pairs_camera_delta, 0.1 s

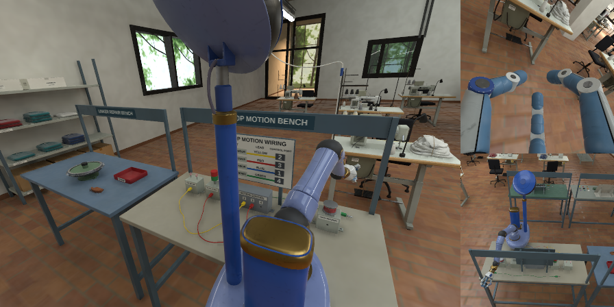R 736 111 1227, 73 5 68, 66 21 -72, 32, tips 0 -24 146, 20 12 147, -20 12 147. Base. Camera 1604, -5 -93 -37

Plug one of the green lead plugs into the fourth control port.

position x=-25 y=-2 z=+5 rotation rx=+2.8 ry=+3.0 rz=+6.9 index index_x=+0 index_y=+0 index_z=+0 middle middle_x=+0 middle_y=-1 middle_z=-1
